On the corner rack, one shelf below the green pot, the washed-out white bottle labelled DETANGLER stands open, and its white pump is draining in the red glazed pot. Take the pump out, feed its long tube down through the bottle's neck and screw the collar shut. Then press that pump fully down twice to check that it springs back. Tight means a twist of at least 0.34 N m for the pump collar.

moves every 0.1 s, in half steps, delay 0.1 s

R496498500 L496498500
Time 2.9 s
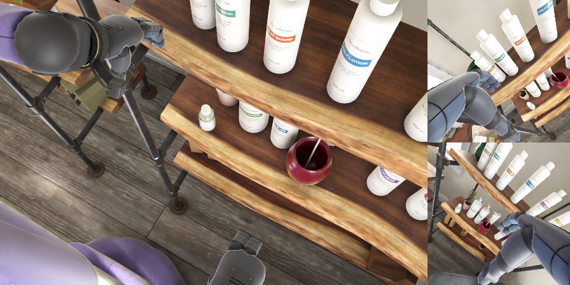C569 R505672264501600500548500588082t517489604i526592607m507592607e522577195 L465651342500600500452500412083t517511604i526408607m507408607e382621342

R500496502502502500500 L499498494
R507492507506508503500 L500496486e506492499
R520488519511516507500 L503496478e510486499
R532482532517526512500 L503496474e512486497
R541476543524534515500 L503498474e513488495
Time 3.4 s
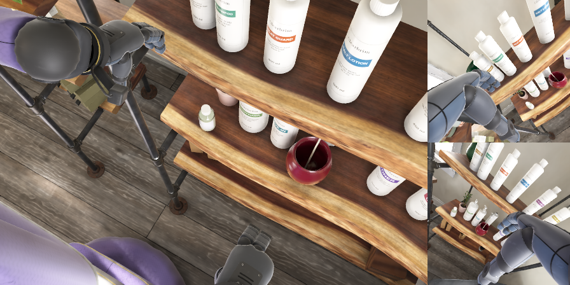C569 R508671267497600506555497583082t517489604i526592607m507592607e522577195 L466651339500600500452500412083t517511604i526408607m507408607e383619342

R546472550528540518500 L503498478e510488497
R546470550530542518500 L500496486e508490499
R542466549530544516500
R537464547529546514500
R531462544529546512500 L496498498
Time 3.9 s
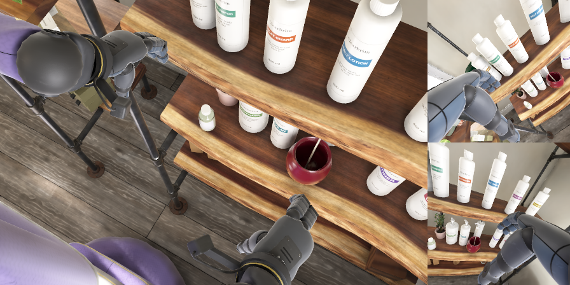C569 R520663281489593534583490554082t517489604i526592607m507592607e521583192 L467651335500600500452500412083t517511604i526408607m507408607e385617341

R527460544529546510500
R523458543527548509500
R521458541527548509500
R519456541527548507500
R519454541527548507500
